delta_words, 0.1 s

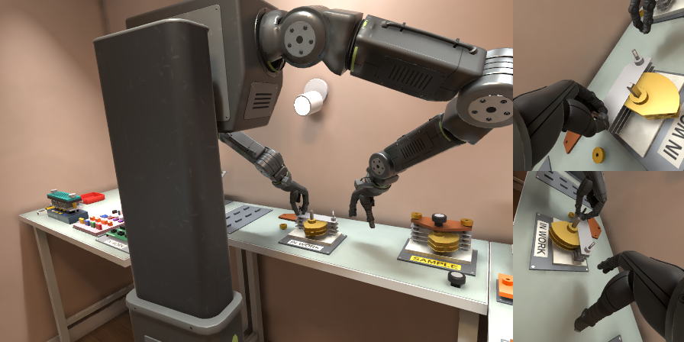R 274 332 829, 0 100 0, -24 -1 97, 81, tips 13 -10 104, 20 87 105, 5 89 105, -8 34 55, -17 33 50. L 115 347 968, 0 100 0, -86 0 -51, 7, tips 13 -30 104, 20 -49 106, 5 -49 105, -9 -36 47, -18 -35 43. Base. Camera 425, -2 20 98, 100 8 0

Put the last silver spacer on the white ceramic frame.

R right 0t500500500i500501500m500500500r500500500l500500500 L right 0 close 7t501490496i499505498m500505498r500500500l500500500 B500500500
